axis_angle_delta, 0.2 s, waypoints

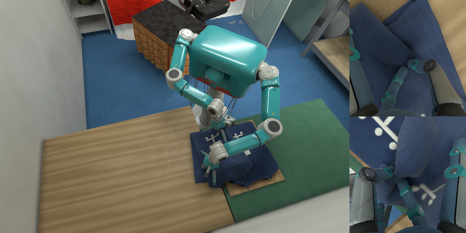R 400 195 79, 2 33 -94, 78 -59 -19, 3, tips 0 -32 123, 85 0 117, 0 -15 117, -76 0 122. L 609 234 29, 11 -8 -99, 77 -63 14, 4, tips 0 9 123, 96 0 108, 0 -9 123, -93 0 111. Base. Camera 971 255 1132, -42 -28 -86, -56 83 0

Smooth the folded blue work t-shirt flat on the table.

right position: 0.0 0.0 0.0; gripper: 0.0; thumb: 0.0 3.3 -1.8; index: 0.0 0.0 0.0; middle: 0.0 -2.8 -3.4; ring: 0.0 0.0 0.0
left position: 0.1 -0.1 -0.8; gripper: 0.5; thumb: 0.0 0.0 0.0; index: 0.0 0.0 0.0; middle: 0.0 0.0 0.0; ring: -0.3 0.0 -0.3
base: 0.0 0.0 0.0
